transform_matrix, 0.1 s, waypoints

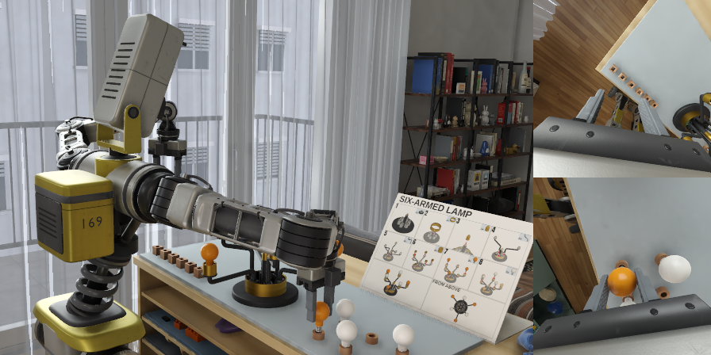R 346 -350 72, 0 0 -100, 100 0 0, 43. L 391 349 267, 0 1 -100, 43 -90 0, 60. Base. Camera -585 -1176 613, 66 73 -18, 74 -67 3
right matrix: 0.004 1.000 -0.003 0.346 1.000 -0.004 -0.005 -0.350 -0.005 -0.003 -1.000 0.072; gripper: 0.043
left matrix: 0.902 0.432 0.001 0.391 0.432 -0.902 0.005 0.349 0.003 -0.004 -1.000 0.267; gripper: 0.060
base: 0.000 0.000 0.000

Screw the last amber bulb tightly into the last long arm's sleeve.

right matrix: 0.003 1.000 -0.004 0.350 1.000 -0.003 -0.001 -0.340 -0.001 -0.004 -1.000 0.129; gripper: 0.038
left matrix: 0.903 0.431 0.001 0.391 0.431 -0.903 0.008 0.349 0.004 -0.007 -1.000 0.267
